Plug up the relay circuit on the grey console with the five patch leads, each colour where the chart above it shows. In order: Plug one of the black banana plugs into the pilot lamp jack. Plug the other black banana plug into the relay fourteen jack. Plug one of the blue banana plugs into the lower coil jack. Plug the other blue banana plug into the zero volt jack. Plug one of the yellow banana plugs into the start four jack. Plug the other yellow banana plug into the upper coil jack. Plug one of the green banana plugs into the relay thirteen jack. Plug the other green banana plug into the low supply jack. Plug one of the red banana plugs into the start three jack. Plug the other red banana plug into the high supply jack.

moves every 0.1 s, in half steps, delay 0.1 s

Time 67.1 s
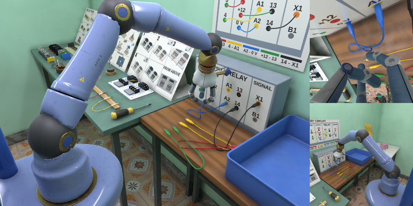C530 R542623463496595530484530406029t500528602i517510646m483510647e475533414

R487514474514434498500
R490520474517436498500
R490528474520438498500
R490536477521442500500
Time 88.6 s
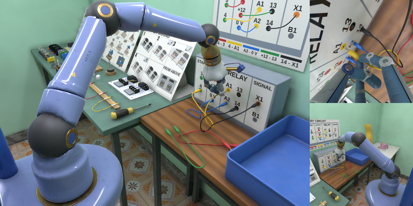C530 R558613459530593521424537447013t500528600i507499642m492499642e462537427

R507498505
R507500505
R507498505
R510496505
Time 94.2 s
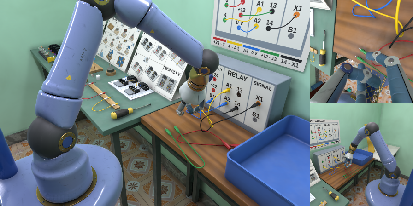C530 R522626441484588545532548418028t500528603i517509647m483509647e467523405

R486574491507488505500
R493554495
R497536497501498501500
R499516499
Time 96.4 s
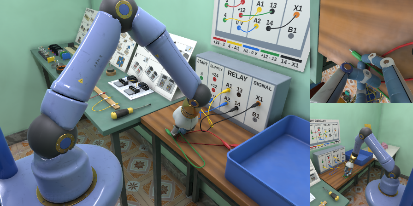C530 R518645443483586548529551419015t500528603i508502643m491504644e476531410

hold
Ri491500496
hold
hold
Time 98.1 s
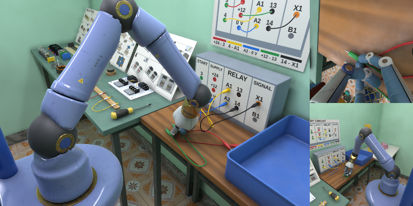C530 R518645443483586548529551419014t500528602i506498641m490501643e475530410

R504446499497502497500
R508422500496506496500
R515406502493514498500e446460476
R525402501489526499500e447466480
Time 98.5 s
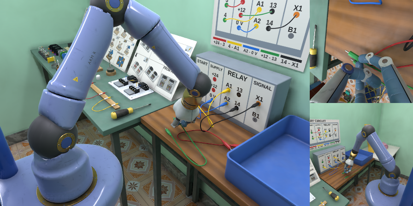C530 R520632443486587547527549417014t500528602i506498641m490501643e466523405

R532412503487538503500
R540422502486546505500
R544436504486554505500
R547446504488560505500
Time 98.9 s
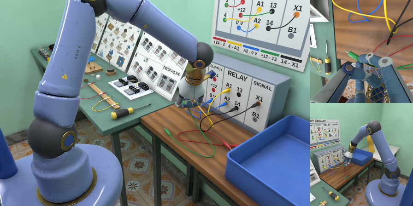C530 R528614443497591541500541409013t500528602i506498641m490501643e459519403

R548458506491562505500
R549466504493564504500
R552474504494564502500
R554480503497564500500
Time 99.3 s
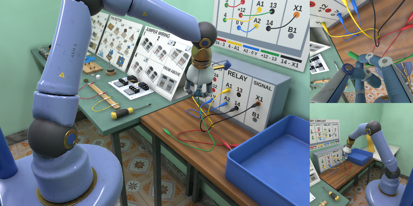C530 R538605443511594534457535417014t500528602i506498641m490501643e457520407

R558490505499564499500e499526544
R560498508502564496500e503534551
R567512510502556493500
R570524513502544490500
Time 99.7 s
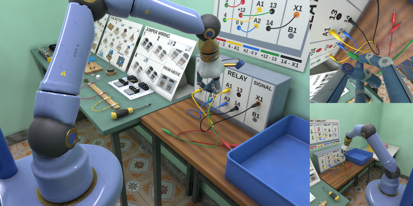C530 R551603444525593525425535444013t500528602i506498641m490501643e458527417

R561536515499526490500
R547542517496512490500
R530536513498504491500
R515524508
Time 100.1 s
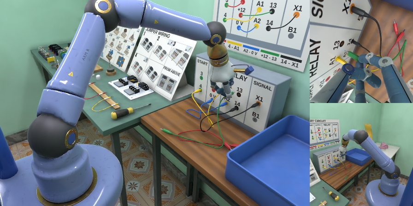C530 R564611447535592518418539457013t500528602i506498641m490501643e464536425

R505510503
R501504501
hold
R499500499499500499500
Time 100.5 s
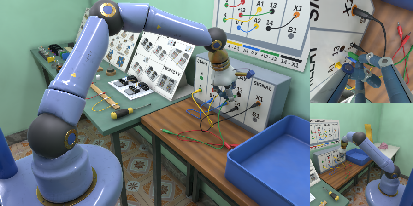C530 R565613448536591518419540458014t500528602i506498641m490501643e464536425

hold
hold
hold
hold
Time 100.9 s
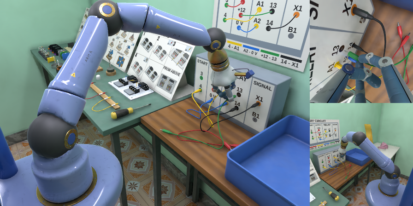C530 R565613448536591518419541457013t500528602i506498641m490501643e464536425

hold
hold
R504500502
R507500505500498500500
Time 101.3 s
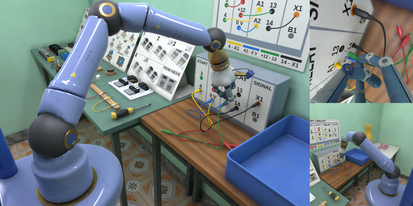C530 R565613448536591518419541457014t500528602i506498641m490501643e464536425

R507500505
R507500505
R508500506
R508500506
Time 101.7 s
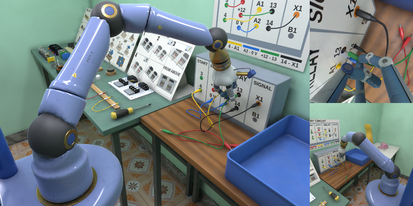C530 R567613449536591518420541457013t500528602i506498641m490501643e466538426

R508498506
R509496508
R512496508
R512496508
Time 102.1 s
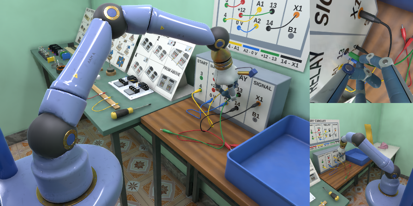C530 R568613450536591518419540457014t500528602i506501642m490503643e467539426

hold
hold
hold
hold
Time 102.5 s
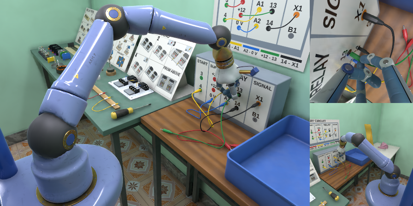C530 R569612450536592518419540457014t500528602i506502643m491503643e468539426

hold
R508500506
R514498509
R516498512
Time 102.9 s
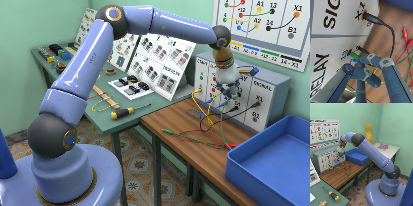C530 R569612451536592518419540456014t500528602i506504643m491505643e469540426

R518498514
R518498514t500500499
R515500511
R512498508501500499500i484489488
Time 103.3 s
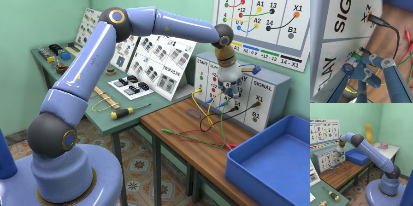C530 R571612452535592518419540456018t500528601i507508644m491509644e470542426

R512500508t500500501m512490492
Ri484487488
Ri484488489
R510502505
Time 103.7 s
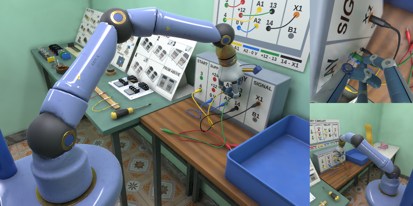C530 R571611452535592518419539456019t500528602i507509644m491510644e471542426

R503504500
R496506496
R492506494
R492504494
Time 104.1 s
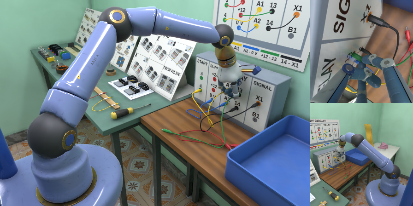C530 R571612452536592518419540457015t500528602i506504643m490505643e469540426

R495502497
hold
hold
Ri505504501m496503499
Ri508505500m492505499
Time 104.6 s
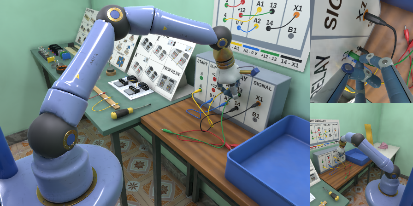C530 R570613451536591518420540457013t500528602i506500643m490501642e468540426

hold
Rt500500498i509505500m491505499
Ri508506503m496504503
Ri505504504m499503504
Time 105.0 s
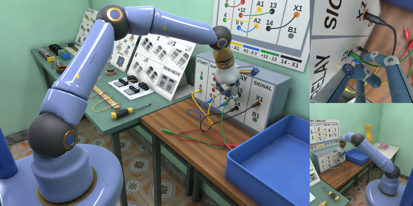C530 R570613451536591518419540457027t500528601i516506643m481507641e468540426

Ri502503504m503501503
Rt500500501i499501502m502501503
Rm502501502
Rt500500502
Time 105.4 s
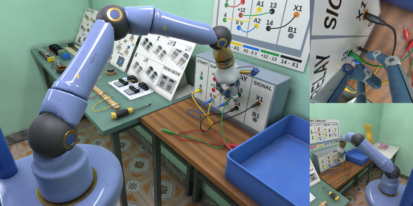C530 R570613451536591518419540457029t500528601i517509647m483509646e468540426

hold
hold
R493488495501500504500
R482474492500498508500
R460466485498488513500
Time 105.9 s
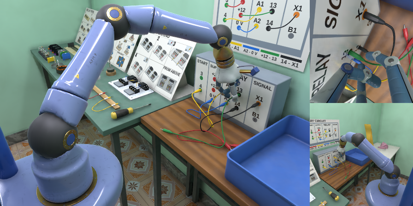C530 R568610450533592519419538456029t500528602i517509647m483510647e468538425

R437466484496476517500
R432476483493460517500
R434486489491444514500
R438496491492434509500
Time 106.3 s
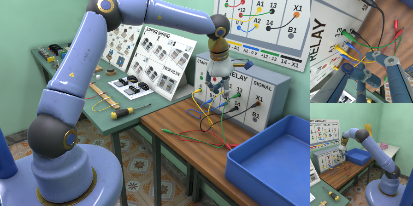C530 R554605447518596521431528434028t500528602i517509647m484510647e464530418

R443502490494432508500e496480477
R445506490497430508500
R447510491498430507500
R448512490502430506500
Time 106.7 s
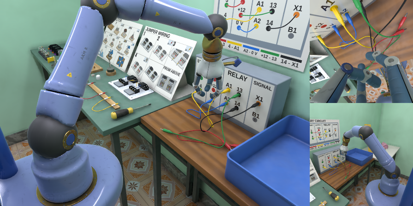C530 R542607446502597524471523407029t500528602i517509647m484510647e463526413

R450514491505430506500
R451518490508430506500
R452522489510432505500
R452526489512432505500
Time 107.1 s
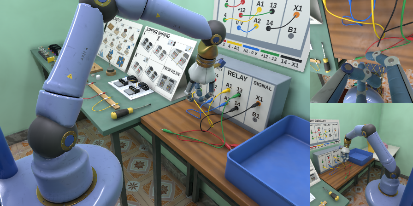C530 R530611444487596526519528406028t500528602i517509647m484510647e465524408

R454530490515434505500
R455538489518436505500
R457544488521438505500
R460558488522442507500e528518507
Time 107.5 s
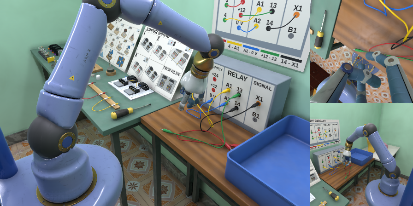C530 R520618442471592528559540429029t500528602i517509647m484510647e468524406

R464568489519452507500
R471576491514468509500
R481574493508482509500
R492558497505492506500
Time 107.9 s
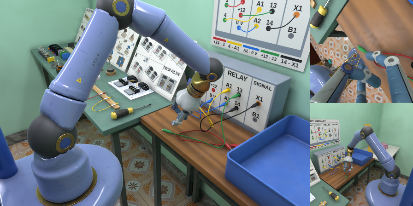C530 R514634440459587528572550451029t500528602i517509647m484510647e476530409

R497536500503498503500
R499516499
hold
hold
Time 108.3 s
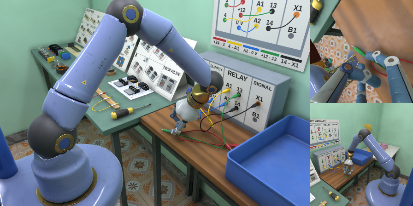C530 R513639440457586529571552453028t500528602i517509647m484510647e479533410

hold
R496508504499498501500
R490516509499494501500
R488522511
R488522508
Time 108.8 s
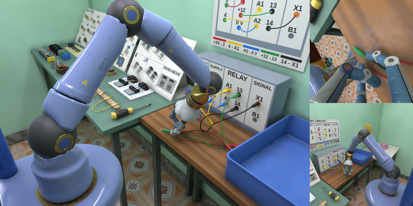C530 R512641441456586527572552454029t500528602i517509647m484510647e479535412

R493520504
R496516501
R499510501
Ri500502501m499502501
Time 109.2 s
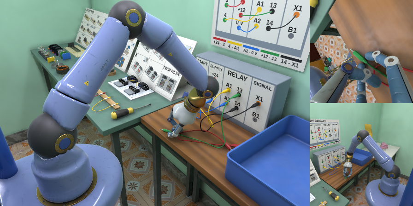C530 R511644442456586527572552454027t500528602i516508646m484508646e480536413

Ri500505502m499504502
Ri501507502m498506502
Ri490499500m510498500
Ri482493491m518493491
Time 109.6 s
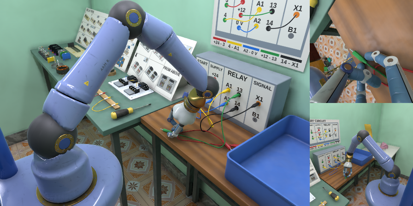C530 R511644442456586527572551454026t500528602i515508646m484508646e480536413

hold
Ri490497493m510497493
Ri494501497m507501497
Ri493501497m508501497
